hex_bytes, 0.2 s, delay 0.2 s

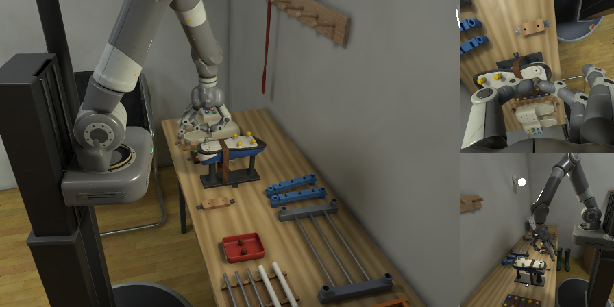R -65 687 1218, 0 100 0, -100 0 0, 9, tips 0 -19 159, 30 94 176, 0 13 161, -30 95 176. Base. Camera 937, 1 54 84, 100 -2 0

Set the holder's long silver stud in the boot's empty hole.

7F27FE8DB7FE80675EFFF800800800800800800800800800800800800800800800
